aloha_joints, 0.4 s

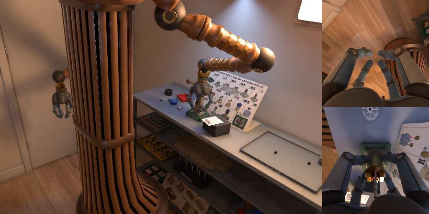R joints 45 70 -121 116 58 -73 123, 494 -124 866, 0 1 -100, 75 -66 0, 45, tips 0 -32 178, 32 0 179, 0 32 178, -32 -1 179. L joints 44 44 127 102 -35 -76 20, -115 559 701, 0 0 -100, 99 17 0, 30, tips 0 25 179, 24 0 179, 0 -25 179, -25 0 179. Torso joints 483. Base. Camera -652 -1023 1589, 60 66 -45, 76 -65 5
[0.772, 0.761, 2.210, 1.784, -0.607, -1.320, 0.346, 0.15, 0.000, 0.025, 0.179, 0.024, 0.000, 0.179, 0.000, -0.025, 0.179, -0.025, 0.000, 0.179, 0.777, 1.230, -2.111, 2.019, 1.004, -1.266, 2.151, 0.23, 0.000, -0.032, 0.178, 0.032, 0.000, 0.179, 0.000, 0.032, 0.178, -0.032, -0.001, 0.179, 0.483, 0.000, 0.000, 0.000]

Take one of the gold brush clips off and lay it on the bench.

[0.772, 0.761, 2.209, 1.785, -0.608, -1.321, 0.345, 0.15, 0.000, 0.025, 0.179, 0.025, 0.000, 0.179, 0.000, -0.024, 0.179, -0.024, 0.000, 0.179, 0.776, 1.226, -2.117, 2.014, 0.999, -1.262, 2.148, 0.26, 0.000, -0.036, 0.178, 0.035, 0.000, 0.179, 0.000, 0.037, 0.178, -0.035, -0.001, 0.179, 0.483, 0.000, 0.000, 0.000]
